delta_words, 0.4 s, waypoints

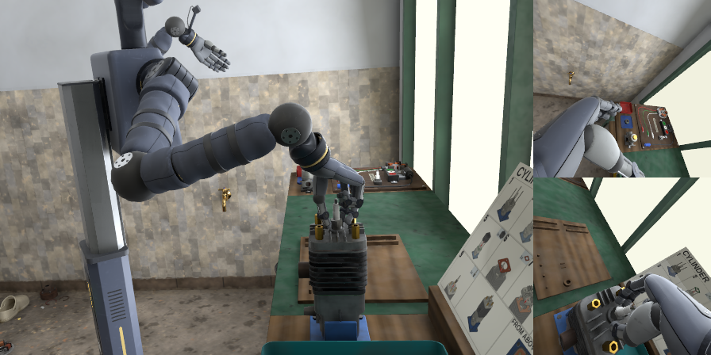R 112 316 847, 0 100 0, 86 0 52, 29, tips 15 25 124, 24 69 126, 7 69 125, -10 40 66, -22 39 59. L -159 21 1869, 82 54 -17, 1 -32 -95, 96, tips 15 12 123, 21 -106 124, 4 -106 125, -13 -107 122, -28 -104 102. Base. Camera 576, -2 26 97, 100 7 0

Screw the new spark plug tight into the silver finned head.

R away 1 ccw 48 close 1t500500500i500500500m500500500r500500500l500500500 L right 1 B500500500
